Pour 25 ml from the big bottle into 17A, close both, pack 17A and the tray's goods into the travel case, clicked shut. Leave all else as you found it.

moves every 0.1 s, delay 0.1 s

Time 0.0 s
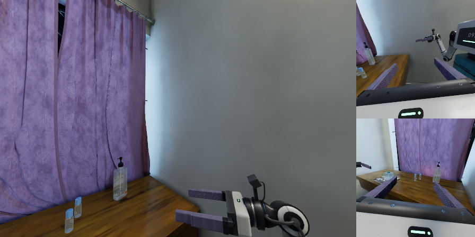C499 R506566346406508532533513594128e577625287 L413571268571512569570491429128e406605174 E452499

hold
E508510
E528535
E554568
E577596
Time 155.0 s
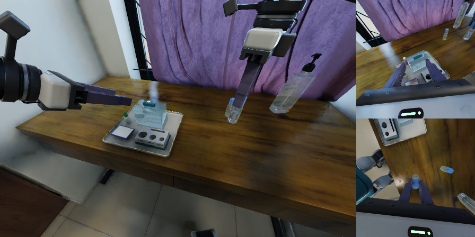C542 R542548319500600500563500578024e603504283 L454548328547558567582500443069e364528238 E494542

hold
hold
hold
hold
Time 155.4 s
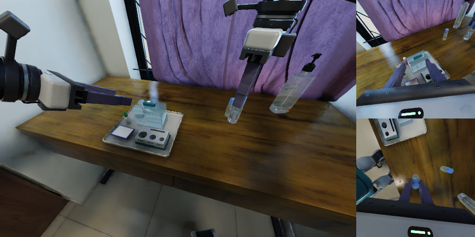C542 R542548319500600500563500578024e603504283 L454548328547558567582500443069e364528238 E494542

hold
hold
hold
hold
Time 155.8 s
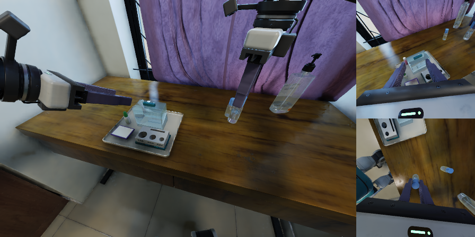C542 R542548319500600500563500578024e603504283 L454548328547558567582500443069e364528238 E494542

hold
hold
hold
hold
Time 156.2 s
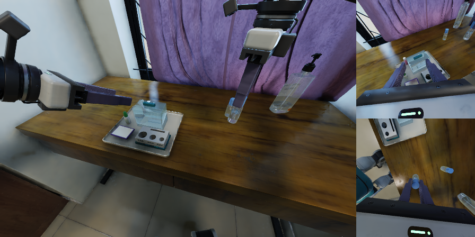C542 R542548319500600500563500578024e603504283 L454548328547558567582500443069e364528238 E494542

hold
hold
hold
hold
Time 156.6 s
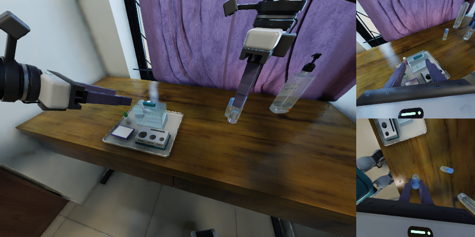C542 R542548319500600500563500578024e603504283 L454548328547558567582500443069e364528238 E494542

hold
hold
hold
hold
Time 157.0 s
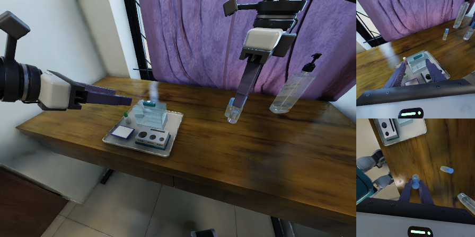C542 R542548319500600500563500578024e603504283 L454548328547558567582500443069e364528238 E494542

hold
hold
hold
hold
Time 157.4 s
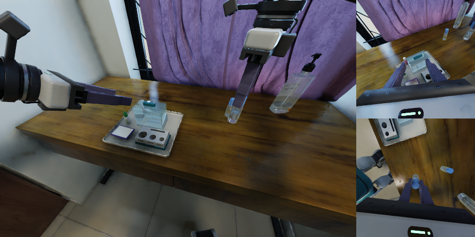C542 R542548319500600500563500578024e603504283 L454548328547558567582500443069e364528238 E494542

hold
hold
hold
hold
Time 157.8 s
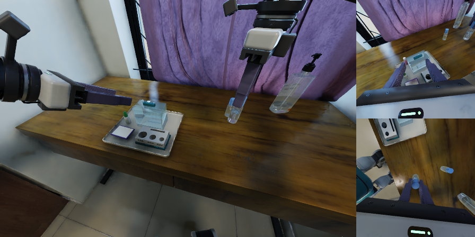C542 R542548319500600500563500578024e603504283 L454548328547558567582500443069e364528238 E494542

hold
hold
hold
hold
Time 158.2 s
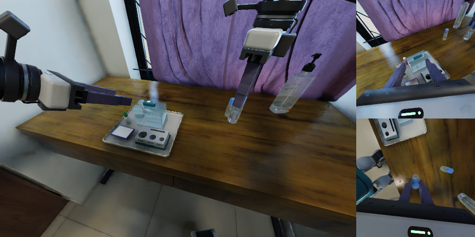C542 R542548319500600500563500578024e603504283 L454548328547558567582500443069e364528238 E494542

hold
hold
hold
hold
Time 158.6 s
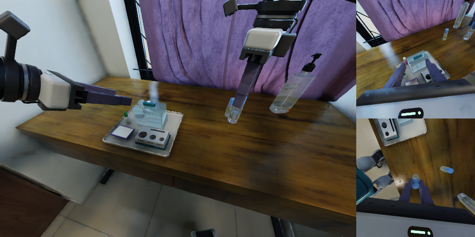C542 R542548319500600500563500578024e603504283 L454548328547558567582500443069e364528238 E494542

hold
hold
hold
hold
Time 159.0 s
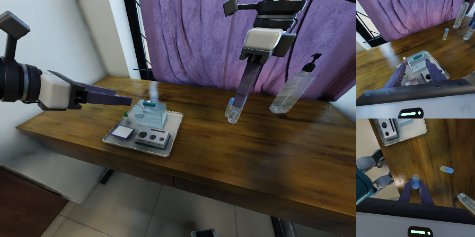C542 R542548319500600500563500578024e603504283 L454548328547558567582500443069e364528238 E494542

hold
hold
hold
hold
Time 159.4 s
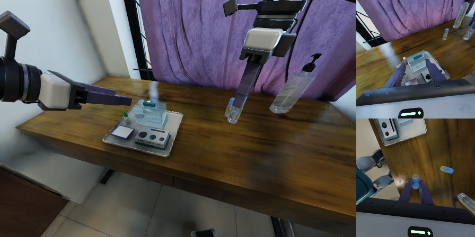C542 R542548319500600500563500578024e603504283 L454548328547558567582500443069e364528238 E494542

hold
hold
hold
hold
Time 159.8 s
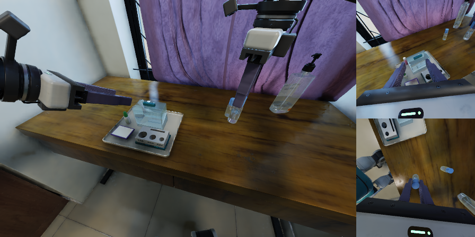C542 R542548319500600500563500578024e603504283 L454548328547558567582500443069e364528238 E494542

hold
hold
hold
hold
